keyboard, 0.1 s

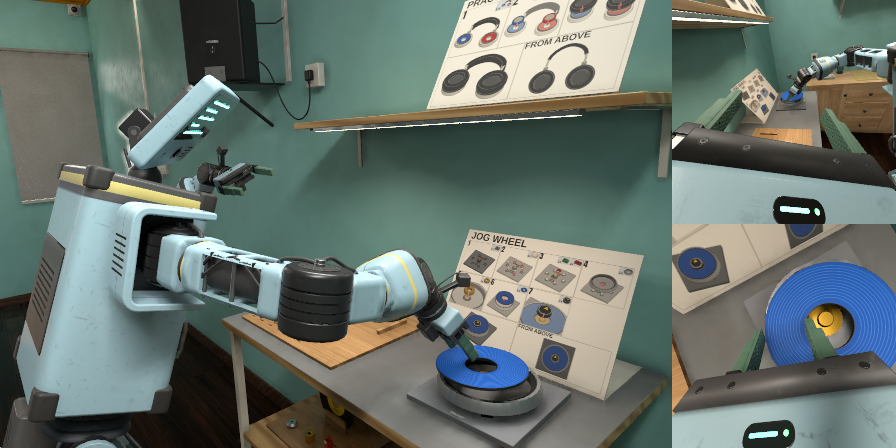R 240 449 897, 53 81 23, 41 0 -91, 56. L -235 120 1309, 75 7 -65, -63 36 -69, 110. Base. Camera 538, -1 19 98, 100 5 0

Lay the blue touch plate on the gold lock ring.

R> f1 w1 x8
